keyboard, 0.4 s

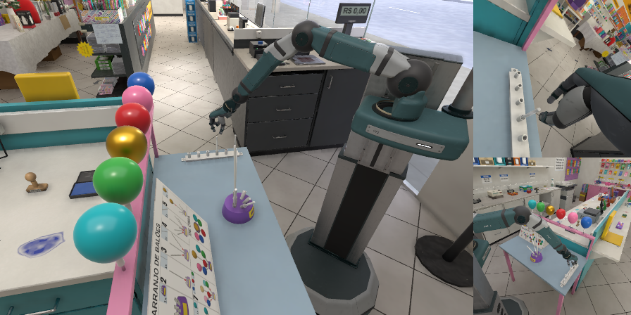R -78 654 1085, 0 100 0, -87 0 50, 11, tips 15 28 125, 16 65 126, 6 44 74. Base. Camera 673, 2 60 80, 100 -3 0

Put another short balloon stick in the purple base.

> f2
